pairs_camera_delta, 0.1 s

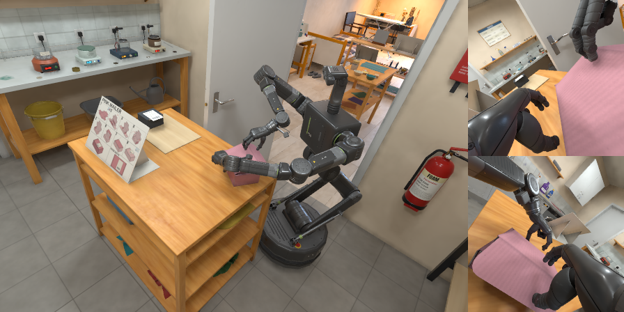R 97 -45 1444, -37 74 56, -88 -9 -47, 64, tips 15 7 124, 24 86 126, 7 86 125, -10 41 66, -21 39 60. L -65 45 1413, -16 51 85, 41 81 -41, 60, tips 15 -9 125, 24 -84 125, 6 -84 125, -10 -40 66, -21 -39 60. Base. Camera 1807, 11 -79 -60

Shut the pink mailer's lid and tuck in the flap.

R: position x=-2 y=+9 z=+6 rotation rx=-0.7 ry=-0.4 rz=+0.4 grip=-1 thumb thumb_x=+0 thumb_y=+0 thumb_z=+0 index index_x=+0 index_y=+1 index_z=+0 middle middle_x=+0 middle_y=+0 middle_z=+0 ring ring_x=+0 ring_y=+0 ring_z=-1 little little_x=+0 little_y=+0 little_z=+0 | L: position x=+8 y=+10 z=+13 rotation rx=+0.6 ry=+3.1 rz=-0.5 grip=+1 thumb thumb_x=+0 thumb_y=+0 thumb_z=+0 index index_x=+0 index_y=+0 index_z=+0 middle middle_x=+0 middle_y=+0 middle_z=+0 ring ring_x=+0 ring_y=+0 ring_z=+0 little little_x=+0 little_y=+0 little_z=-1 | base forward=+0 left=+0 turn_left=+0.0
